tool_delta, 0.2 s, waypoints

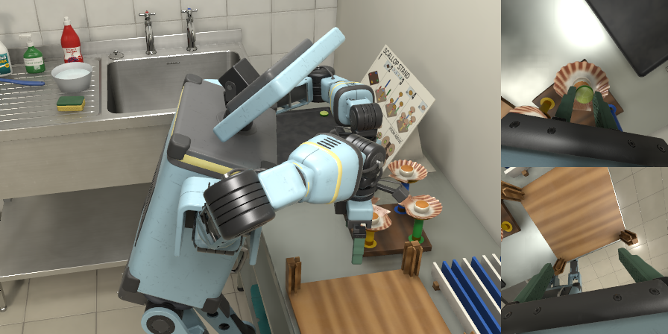R 204 902 1082, 0 100 0, -2 0 -100, 110. L 288 1064 1525, 0 100 0, 70 0 71, 30. Base. Camera 2092, -1 55 83, 100 1 0

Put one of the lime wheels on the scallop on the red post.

R500499500 L495496505500499500499 B500500500
